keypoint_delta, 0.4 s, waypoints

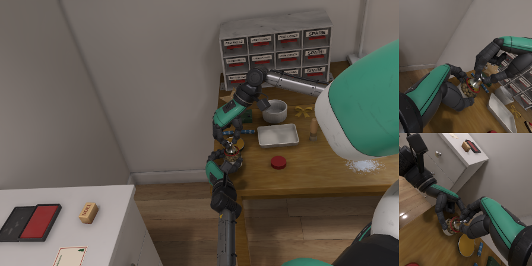R -17 667 777, -1 100 0, -98 -1 -17, 8, tips 15 33 124, 24 57 125, 5 56 126, -10 42 56, -22 42 51. L -20 723 767, 55 26 79, 82 1 -57, 47, tips 15 -17 124, 23 -78 126, 7 -78 125, -10 -43 56, -22 -42 51. Camera 771, -10 62 78, 99 16 0

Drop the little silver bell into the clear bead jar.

R508481500510500501489500497t500494500i500507500m500508500r500500501l500499501 L500501500487499509512500491t504454481i497524495m499522493r500500500l500500500
